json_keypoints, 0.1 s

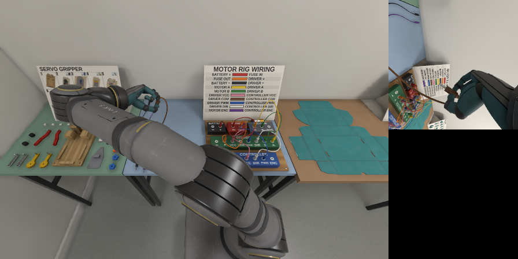R 369 262 370, 7 -78 -63, 99 -2 13, 0, tips 16 32 90, 15 51 91, 5 38 52. Base. Head 0 52. Camera 14 160 701, 62 0 -79, 0 -100 0
{"arm": {"points": [360.3, 355.5, 445.4, 358.6, 262.6, 368.8, 378.5, 262.2, 371.5], "thumb": [15.9, 32.2, 89.9], "index": [15.1, 51.0, 90.9], "middle": [5.4, 38.0, 52.2]}, "base": [0.0, 0.0, 0.000], "head": [-0.001, 0.907]}

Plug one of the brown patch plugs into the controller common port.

{"arm": {"points": [360.1, 355.2, 445.4, 358.4, 262.3, 368.9, 378.3, 261.9, 371.5], "thumb": [16.4, 40.1, 85.6], "index": [16.7, 43.6, 87.4], "middle": [5.4, 38.0, 52.1]}}
